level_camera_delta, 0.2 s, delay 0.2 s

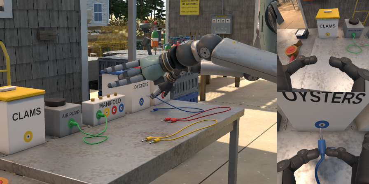R 85 400 2109, -53 71 46, 53 -14 83, 10, tips 0 -15 129, 23 89 140, 0 12 131, -23 89 140. L -47 185 1270, -84 39 39, 47 14 87, 22, tips 0 21 129, 23 -99 132, 0 -19 131, -23 -100 131. Base. Camera 1286, 0 17 98, 100 0 0

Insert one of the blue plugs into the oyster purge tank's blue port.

R498507502500500500490t500510494i500500500m500484490r500500500 L500500500500500500500t500500500i500496496m500499500r500497497 B500500500
